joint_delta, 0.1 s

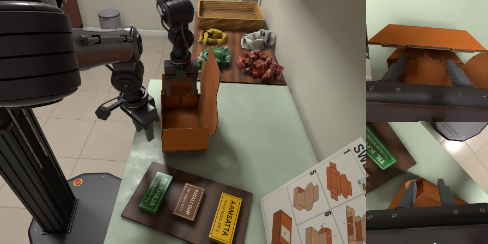R joints 118 42 -125 134 -58 0 137, 352 -126 117, 9 12 -99, -64 77 3, 40. L joints 102 27 -114 100 -70 6 71, 470 106 83, 2 0 -100, 100 0 2, 77. Torso joints 734. Base. Camera 420 -657 641, 6 73 -68, 100 -6 1

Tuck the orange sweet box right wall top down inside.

R472610517516415454582500 L491497494491506500494501 T498 B500500500
